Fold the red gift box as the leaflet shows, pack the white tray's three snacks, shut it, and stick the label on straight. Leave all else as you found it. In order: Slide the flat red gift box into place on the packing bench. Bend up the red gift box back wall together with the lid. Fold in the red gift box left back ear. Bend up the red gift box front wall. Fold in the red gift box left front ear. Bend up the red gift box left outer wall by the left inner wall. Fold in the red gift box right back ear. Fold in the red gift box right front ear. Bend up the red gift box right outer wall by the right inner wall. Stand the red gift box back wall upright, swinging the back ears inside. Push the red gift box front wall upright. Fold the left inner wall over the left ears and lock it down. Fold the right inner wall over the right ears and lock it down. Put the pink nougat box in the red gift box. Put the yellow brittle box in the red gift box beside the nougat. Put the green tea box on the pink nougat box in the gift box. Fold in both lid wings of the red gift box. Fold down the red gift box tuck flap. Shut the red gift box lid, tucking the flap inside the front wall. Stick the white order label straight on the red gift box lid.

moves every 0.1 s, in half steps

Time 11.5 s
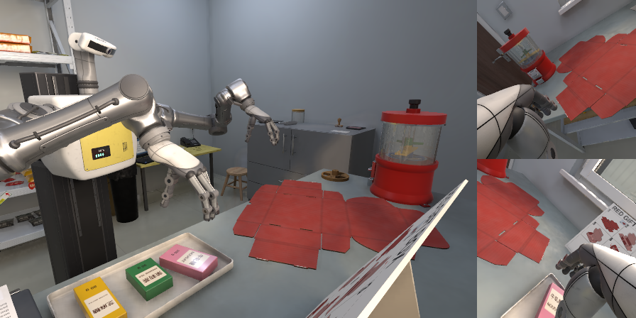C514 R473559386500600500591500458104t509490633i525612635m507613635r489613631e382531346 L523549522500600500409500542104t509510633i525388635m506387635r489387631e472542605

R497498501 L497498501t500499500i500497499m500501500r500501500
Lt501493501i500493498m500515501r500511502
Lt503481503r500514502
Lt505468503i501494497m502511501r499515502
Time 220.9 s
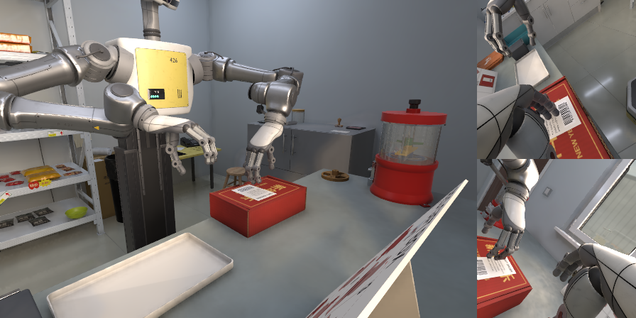C514 R475540406539592489588460475069t512509634i525593635m507594635r488594632e346501401 L519556446511598516567481572078t511495634i524403635m505398636r488403631e553490537

L561452554490488505500m502506499
L576460563489486507500
L583466568488484509500e522480598
L581466567486484508500e516476599
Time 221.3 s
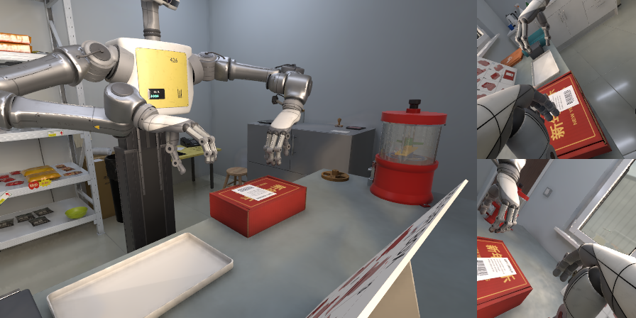C514 R475540407539592489588460475069t512509634i525593635m507594635r488594632e346501401 L534548459504600508559491580075t511495634i524403635m507403636r488403631e558485557

L579466565487484506500
L579466565489484507500
L572470559489486507500
L558476547491488506500
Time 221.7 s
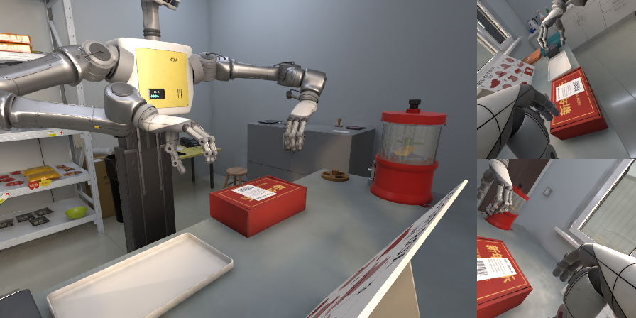C514 R475540407539592489588460475069t512509634i525593635m507594635r488594632e346501401 L550541471499600498550502586075t511495634i524403635m507403636r488403631e559481577

L533486527
L509496508500498500500
hold
hold
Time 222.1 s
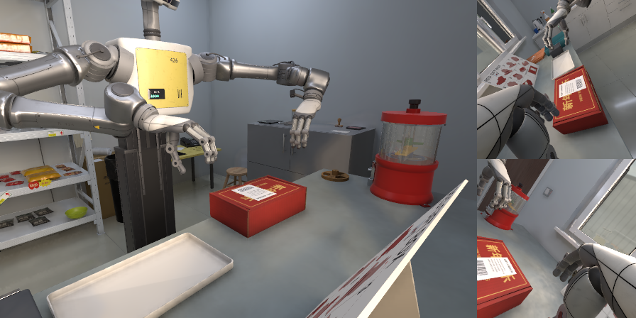C514 R475540407539592489588460475069t512509634i525593635m507594635r488594632e346501401 L553540473499600498549503587075t511495634i524403635m507403636r488403631e559480581

hold
L498498503
hold
hold
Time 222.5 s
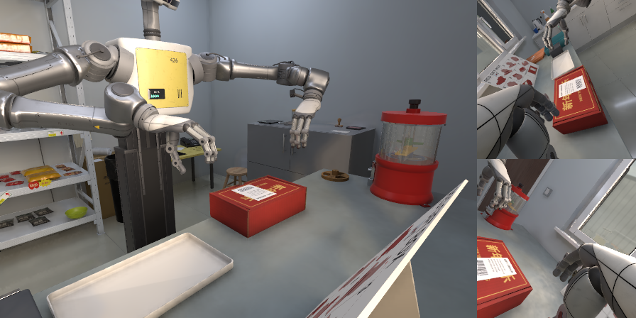C514 R475540407539592489588460475069t512509634i525593635m507594635r488594632e346501401 L553540473499600498549503587075t511495634i524403635m507403636r488403631e559480581

hold
hold
hold
hold
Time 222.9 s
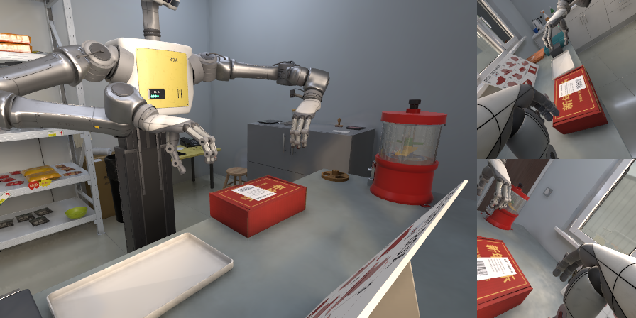C514 R475540407539592489588460475069t512509634i525593635m507594635r488594632e346501401 L553540473499600498549503587075t511495634i524403635m507403636r488403631e559480581

hold
hold
hold
hold
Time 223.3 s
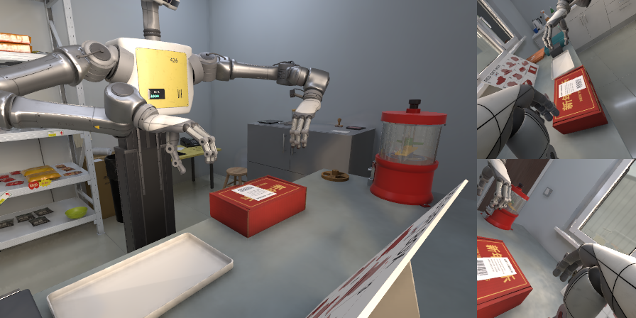C514 R475540407539592489588460475069t512509634i525593635m507594635r488594632e346501401 L553540473499600498549503587075t511495634i524403635m507403636r488403631e559480581

done
